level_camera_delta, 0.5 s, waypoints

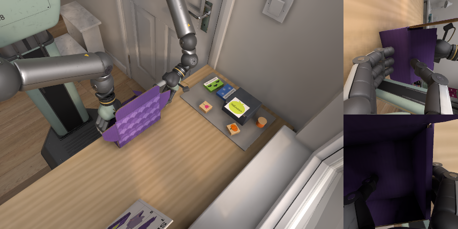R -190 804 469, 8 98 -20, -75 -8 -65, 86, tips 0 -56 145, 23 47 147, 0 48 147, -23 48 147. L -34 774 596, -62 40 -67, -43 -89 -13, 32, tips 0 29 146, 23 -21 147, 0 -21 147, -23 -22 147. Base. Camera 1608, 4 83 56, 100 -5 0

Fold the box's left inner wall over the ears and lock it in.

R500501500499500501493t500508500i500499500m500499500r500498500 L500503500501500499497t500496499i500500500m500501500r500500500 B500500500
